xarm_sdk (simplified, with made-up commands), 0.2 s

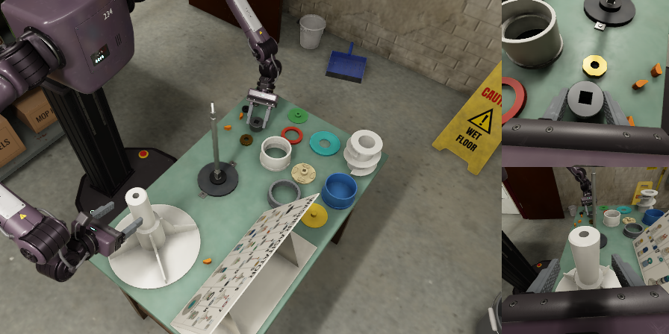R 443 -360 977, 0 91 -42, 100 0 0, 81. L 492 275 730, 13 -70 -70, -98 -17 0, 52. Base. Camera 954 -664 1915, -26 52 -82, 88 48 2
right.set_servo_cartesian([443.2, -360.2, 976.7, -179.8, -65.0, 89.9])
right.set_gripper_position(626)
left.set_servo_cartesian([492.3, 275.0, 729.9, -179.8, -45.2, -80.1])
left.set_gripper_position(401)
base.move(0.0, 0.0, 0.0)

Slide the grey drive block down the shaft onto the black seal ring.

right.set_servo_cartesian([442.7, -360.1, 977.0, -179.8, -65.0, 90.0])
left.set_servo_cartesian([503.4, 268.7, 762.1, -179.8, -45.1, -81.2])
left.set_gripper_position(341)
base.move(0.0, -0.1, 0.0)
